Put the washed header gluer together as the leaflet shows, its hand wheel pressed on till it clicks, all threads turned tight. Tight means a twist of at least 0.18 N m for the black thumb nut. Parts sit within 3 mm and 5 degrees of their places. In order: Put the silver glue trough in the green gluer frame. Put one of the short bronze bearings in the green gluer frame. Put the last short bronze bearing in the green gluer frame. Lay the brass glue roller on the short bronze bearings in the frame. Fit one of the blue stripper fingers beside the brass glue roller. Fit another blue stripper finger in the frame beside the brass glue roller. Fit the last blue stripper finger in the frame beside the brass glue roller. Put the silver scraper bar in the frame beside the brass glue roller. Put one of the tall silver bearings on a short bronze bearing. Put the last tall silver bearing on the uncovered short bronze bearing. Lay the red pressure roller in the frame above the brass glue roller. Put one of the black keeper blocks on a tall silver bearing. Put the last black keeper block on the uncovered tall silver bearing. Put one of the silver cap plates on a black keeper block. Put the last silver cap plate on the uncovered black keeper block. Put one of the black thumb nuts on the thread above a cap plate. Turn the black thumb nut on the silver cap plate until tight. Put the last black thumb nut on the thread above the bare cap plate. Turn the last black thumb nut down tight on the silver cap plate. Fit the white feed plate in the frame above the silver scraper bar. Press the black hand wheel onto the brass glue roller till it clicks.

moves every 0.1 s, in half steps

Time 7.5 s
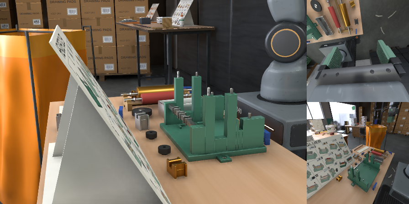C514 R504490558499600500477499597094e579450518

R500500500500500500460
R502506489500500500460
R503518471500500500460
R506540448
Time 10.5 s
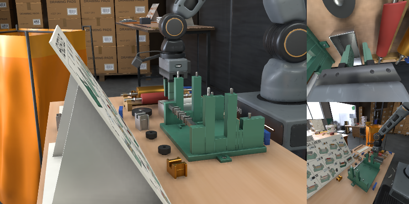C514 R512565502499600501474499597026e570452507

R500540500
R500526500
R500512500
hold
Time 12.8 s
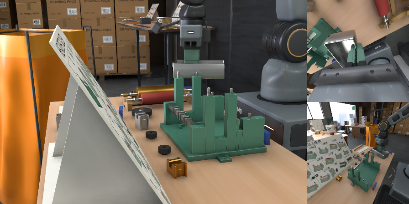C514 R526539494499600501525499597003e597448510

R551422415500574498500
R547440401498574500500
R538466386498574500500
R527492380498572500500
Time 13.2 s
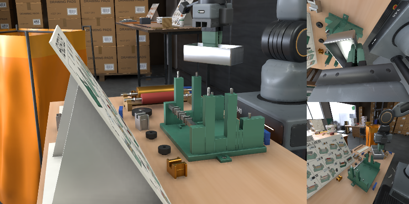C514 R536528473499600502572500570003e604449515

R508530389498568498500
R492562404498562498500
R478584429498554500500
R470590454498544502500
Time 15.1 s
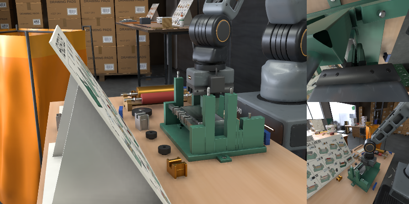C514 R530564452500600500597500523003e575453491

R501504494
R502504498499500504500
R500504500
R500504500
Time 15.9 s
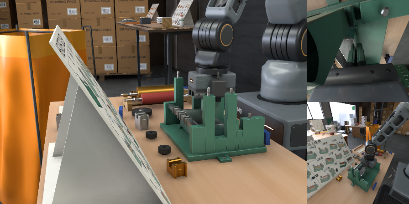C514 R531566452496600498597504522003e574453490

R500508502
R500498500502500500500
hold
hold
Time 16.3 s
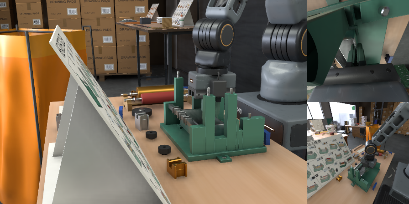C514 R531566452496600499597504522003e574453491

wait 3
R500500502502500498500
hold
R500502502
hold
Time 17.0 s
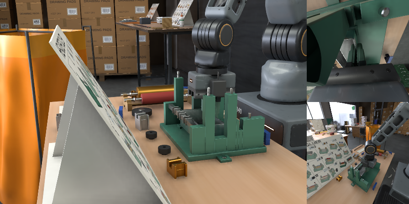C514 R531566452497600498597503522003e574453491

R501504504
hold
hold
R500504500
R500506500
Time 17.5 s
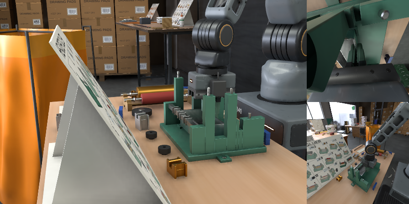C514 R531566452497600498597504522003e574453491

R500508498
R500508498
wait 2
R500504500
R500502500
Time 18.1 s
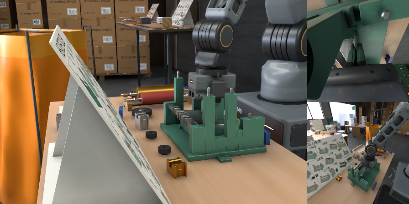C514 R531566452496600498597504522003e574453490

R500500500
hold
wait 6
R500504502504500499500
R500504502506500499500
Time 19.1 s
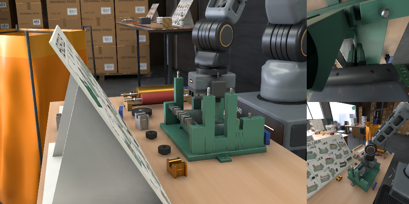C514 R531566452497600498597504522003e574453490

hold
R501506504
R501508504504500497500
R500510502
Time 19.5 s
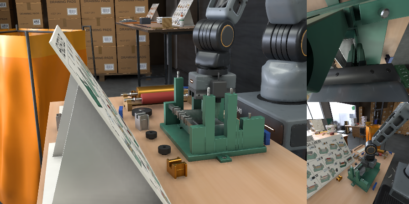C514 R531566452496600498597504522003e574453490

hold
R500500500500500500500
R500500500502500498500
hold
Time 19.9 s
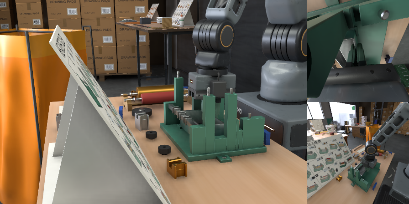C514 R531566452497600498597504522003e574454490

hold
hold
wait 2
R500502502506500499500
R501502504
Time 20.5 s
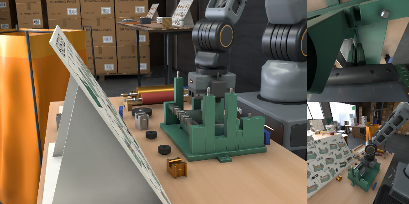C514 R531566452497600499597503522003e574454490

R501504504
hold
R501506504
hold
hold
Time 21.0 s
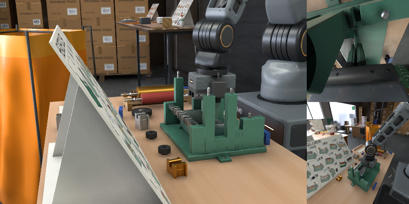C514 R531566452496600499597504522003e574454490

R500506502
R500508502
hold
R500508500
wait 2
R500504500
R500502500
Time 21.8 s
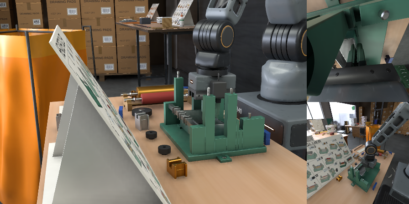C514 R531567452496600499597504522003e574454490

hold
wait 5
R500504502504500497500
R501504504506502497500
R501504504508502497500
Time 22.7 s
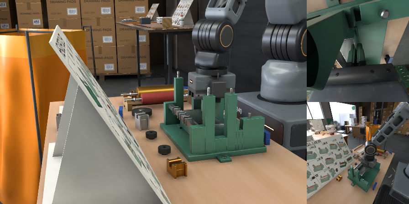C514 R531566452497600500598503522003e574454490

hold
R501506504
R501508504506500497500
R501510504
hold
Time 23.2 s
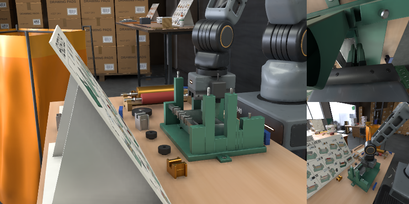C514 R531567452497600501597503522003e574454490

hold
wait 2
R501506504
R501506506
R503506508
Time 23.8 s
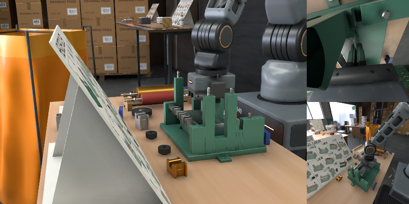C514 R530567452497600501597502522003e574454490

hold
hold
R501508508
R501508506
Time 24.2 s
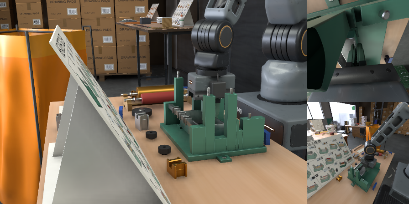C514 R531567452498600501597502523003e573454490

R500498500500500500500
hold
hold
hold
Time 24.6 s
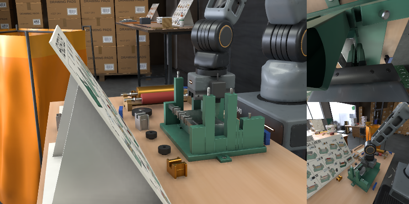C514 R531567452498600501597502523003e574454490

hold
hold
R500500500498500500500
R500502500496500501500
hold
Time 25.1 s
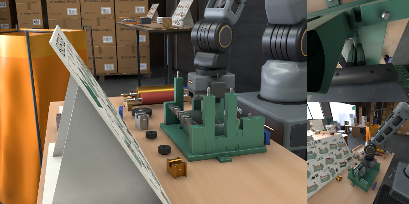C514 R531567452498600500597502523003e574454490

R500504498498500500511
hold
hold
R500502500
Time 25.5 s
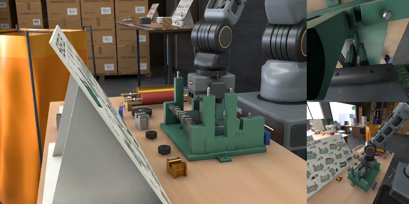C514 R531567452498600499597502523014e573454490

hold
hold
hold
R500478500
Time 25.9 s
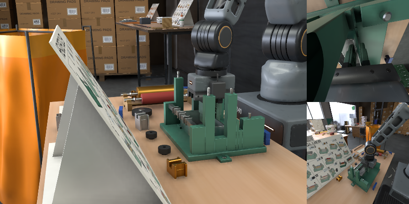C514 R531567452498600499597502523014e573454490

R502458500500500500528
R513452504
R526460510
R541462530
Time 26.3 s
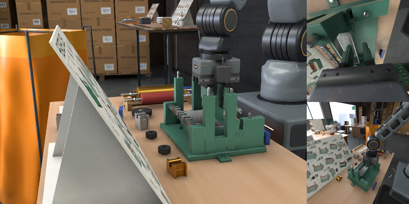C514 R534557454498600499597503523030e580451496

R549460553
R536464581
R508472602
R482482614502500498500
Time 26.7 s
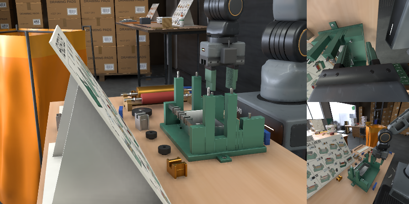C514 R539550472498600498597503523042e594448509

R464492615502502498500
R450498614502514498500
R441502613502528500500
R435506610502542500500
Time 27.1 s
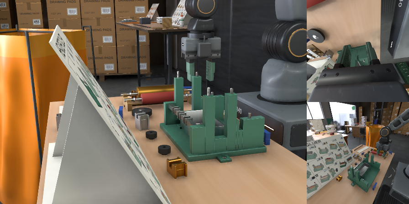C514 R528550496499600499600501509042e596448509

R432510606502554500500
R428512605502562500500
R426514603500566500500
R423516602500570498500
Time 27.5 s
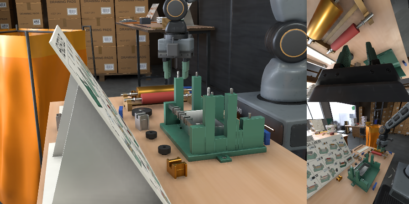C514 R513552517499600498594500465042e582449510

R423518602502570498500
R421520600502570500500
R421522598502566500500
R422526592502558500500
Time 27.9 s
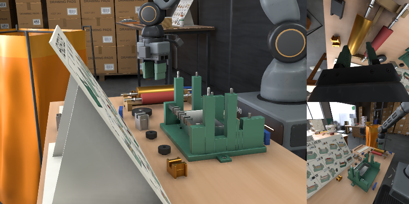C514 R497556537500600498566498425042e564455518

R428528583500548500500
R445528564500536502500
R463524545502524502500
R481516521
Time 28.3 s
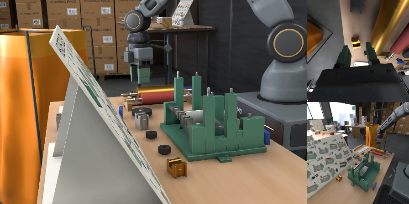C514 R487561549500600498547499412042e552463525

hold
R498500502
hold
hold
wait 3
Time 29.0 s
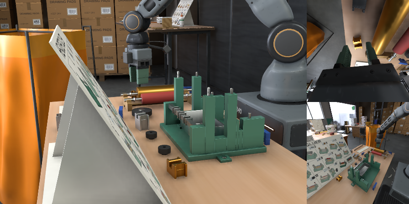C514 R486561549500600499547499412042e552463526

R498512500500502500500
R498524500500504500500
R498534500
R500534500
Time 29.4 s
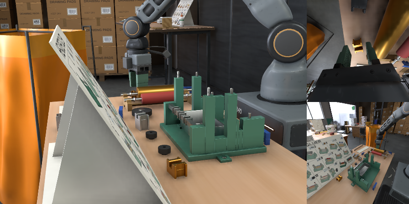C514 R486567549500600499546499411042e550465526

R500528500
R500518500
R500510500
hold
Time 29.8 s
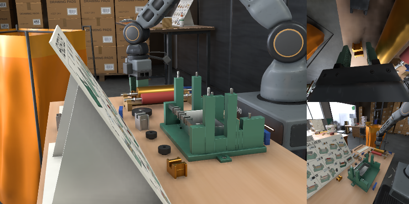C514 R486570549500600499546499411042e547467527

hold
R500498500500500500471
hold
hold
hold
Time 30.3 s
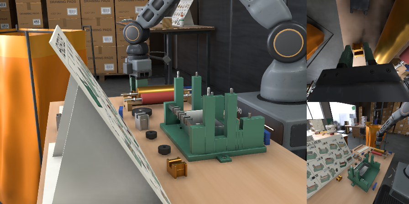C514 R486570549500600499546499411027e548467527

hold
hold
hold
hold
R500480500500496500500
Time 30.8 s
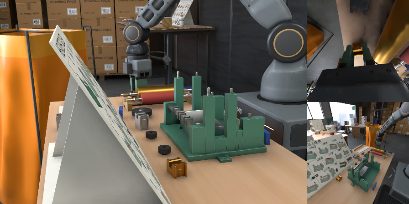C514 R486570549500600499546499411025e548467527

R501458496500488502500
R505432483500468502500
R513420466498448502500
R520422446498434502500
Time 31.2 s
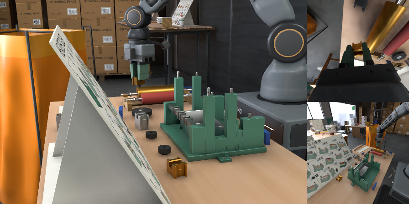C514 R488556544498600498569500427025e555461523

R524432433498426502500
R525446429496422501500
R527456431496424501500
R527462429496424501500
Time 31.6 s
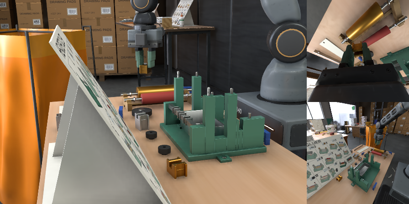C514 R494545530498600496597501475025e565454516

R527464429496424501500
R525470431496422501500
R525472431496422501500
R527474429498424500500
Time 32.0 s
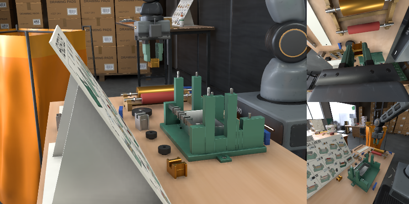C514 R499538515501600494595501531025e574451512

R527476431498424498500
R527480429498424498500
R527480429496424499500
R529482426498424498500
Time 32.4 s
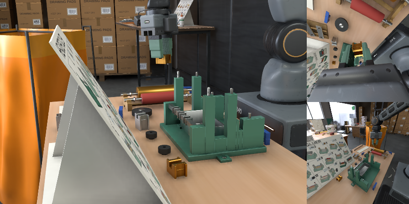C514 R505534500504600495564501577025e580450509

R528482424498424498500
R530484420498424498500
R533486416498424498500
R534488411500426498500
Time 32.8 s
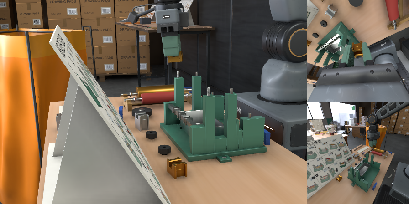C514 R512531483507600498513501599025e583449506

R532492412500430498500
R527502427498446498500
R520514448498464498500
R512526472500482500500
